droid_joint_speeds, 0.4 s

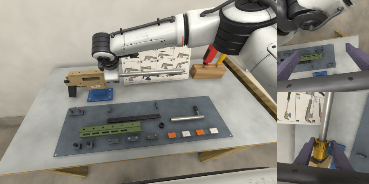R joints 101 0 -109 80 72 -69 -4, 575 56 952, 51 1 -86, -86 0 -51, 47. L joints 22 125 37 131 -23 103 -125, 166 256 1210, 0 0 -100, 0 100 0, 128. Torso joints 379. Base. Head -6 51. Camera 145 -8 1343, 63 -6 -78, -10 -99 0

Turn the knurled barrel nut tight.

[-0.37, -0.18, -0.18, -0.58, -0.13, 0.32, -0.21, 0.63, 0.01, -0.01, -0.01, 0.03, -0.01, -0.02, 0.01, 0.00, 0.009, 0.000, 0.000, 0.000, 0.00, 0.00]
